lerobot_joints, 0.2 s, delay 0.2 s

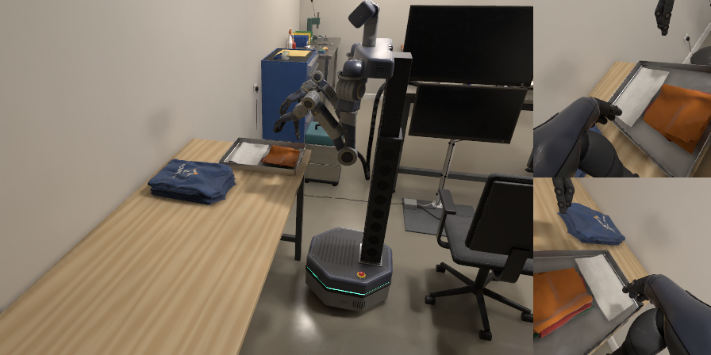R joints -22 8 27 129 23 -98 -28, 403 -130 226, 13 8 -99, 82 55 15, 96, tips 15 -12 123, 21 106 124, 4 106 125, -13 107 122, -28 104 102. L joints 63 3 -59 138 21 -100 -17, 362 156 227, 8 -4 -100, -90 42 -9, 96, tips 15 12 123, 21 -106 124, 4 -106 125, -13 -107 121, -28 -103 103. Torso joints 682. Base. Camera 0 1827 927, 24 -84 -48, -96 -27 -1
{"right_j1.pos": -22.3, "right_j2.pos": 8.1, "right_j3.pos": 26.8, "right_j4.pos": 129.3, "right_j5.pos": 23.2, "right_j6.pos": -97.8, "right_j7.pos": -27.7, "right_grip.pos": 100, "right_thumb_x.pos": 15.5, "right_thumb_y.pos": -12.5, "right_thumb_z.pos": 122.7, "right_index_x.pos": 21.1, "right_index_y.pos": 105.6, "right_index_z.pos": 124.2, "right_middle_x.pos": 3.6, "right_middle_y.pos": 106.3, "right_middle_z.pos": 125.5, "right_ring_x.pos": -12.9, "right_ring_y.pos": 106.8, "right_ring_z.pos": 121.8, "right_little_x.pos": -27.9, "right_little_y.pos": 104.3, "right_little_z.pos": 102.2, "left_j1.pos": 62.9, "left_j2.pos": 2.5, "left_j3.pos": -58.5, "left_j4.pos": 138.2, "left_j5.pos": 21.1, "left_j6.pos": -99.7, "left_j7.pos": -17.3, "left_grip.pos": 100, "left_thumb_x.pos": 15.3, "left_thumb_y.pos": 11.9, "left_thumb_z.pos": 123.1, "left_index_x.pos": 21.4, "left_index_y.pos": -105.6, "left_index_z.pos": 124.3, "left_middle_x.pos": 3.8, "left_middle_y.pos": -106.2, "left_middle_z.pos": 125.3, "left_ring_x.pos": -12.6, "left_ring_y.pos": -106.7, "left_ring_z.pos": 121.4, "left_little_x.pos": -27.9, "left_little_y.pos": -102.9, "left_little_z.pos": 103.1, "t1.pos": 681.6, "forward.pos": 0.0, "left.pos": 0.0, "turn_left.pos": 0.0}

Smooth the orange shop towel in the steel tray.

{"right_j1.pos": -21.3, "right_j2.pos": 6.3, "right_j3.pos": 27.9, "right_j4.pos": 132.4, "right_j5.pos": 25.7, "right_j6.pos": -98.7, "right_j7.pos": -27.3, "right_grip.pos": 100, "right_thumb_x.pos": 15.5, "right_thumb_y.pos": -12.7, "right_thumb_z.pos": 122.7, "right_index_x.pos": 21.0, "right_index_y.pos": 105.7, "right_index_z.pos": 124.6, "right_middle_x.pos": 3.7, "right_middle_y.pos": 105.9, "right_middle_z.pos": 125.4, "right_ring_x.pos": -12.9, "right_ring_y.pos": 107.0, "right_ring_z.pos": 121.7, "right_little_x.pos": -27.7, "right_little_y.pos": 104.4, "right_little_z.pos": 102.5, "left_j1.pos": 63.5, "left_j2.pos": 2.3, "left_j3.pos": -57.7, "left_j4.pos": 139.5, "left_j5.pos": 20.8, "left_j6.pos": -100.2, "left_j7.pos": -16.5, "left_grip.pos": 100, "left_thumb_x.pos": 15.3, "left_thumb_y.pos": 11.8, "left_thumb_z.pos": 123.2, "left_index_x.pos": 21.3, "left_index_y.pos": -105.7, "left_index_z.pos": 124.2, "left_middle_x.pos": 3.8, "left_middle_y.pos": -106.1, "left_middle_z.pos": 125.3, "left_ring_x.pos": -12.5, "left_ring_y.pos": -106.6, "left_ring_z.pos": 121.1, "left_little_x.pos": -28.3, "left_little_y.pos": -104.6, "left_little_z.pos": 102.9, "t1.pos": 681.6, "forward.pos": -0.1, "left.pos": 0.0, "turn_left.pos": 0.0}
